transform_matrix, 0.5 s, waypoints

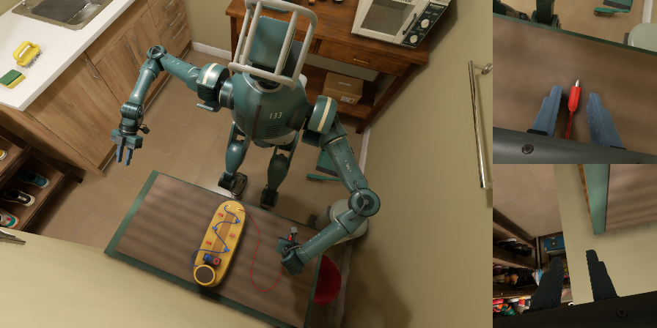R 402 -473 174, 74 -2 -67, 2 100 -1, 28. L 423 278 29, -50 0 -86, -1 100 0, 31. Base. Camera 636 130 1040, -42 -13 -90, -36 93 3
right matrix: -0.669 0.020 0.743 0.402 0.008 1.000 -0.019 -0.473 -0.744 -0.006 -0.669 0.174; gripper: 0.028
left matrix: -0.864 -0.010 -0.503 0.423 -0.009 1.000 -0.003 0.278 0.503 0.002 -0.864 0.029; gripper: 0.031
base: 0.000 0.000 0.000

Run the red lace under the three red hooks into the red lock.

right matrix: -0.669 0.020 0.743 0.402 0.008 1.000 -0.019 -0.473 -0.743 -0.006 -0.669 0.174
left matrix: -0.864 -0.010 -0.503 0.422 -0.009 1.000 -0.005 0.278 0.503 0.000 -0.864 0.021; gripper: 0.000
